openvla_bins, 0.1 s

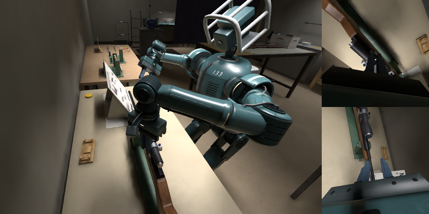R -88 -117 771, -36 92 -18, -73 -39 -56, 30. L -48 129 516, -7 83 55, -82 -36 44, 7. Base. Camera 629, 7 -83 -55

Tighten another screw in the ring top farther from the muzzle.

128 128 128 128 128 128 70 127 128 128 125 159 149 1 128 128 128
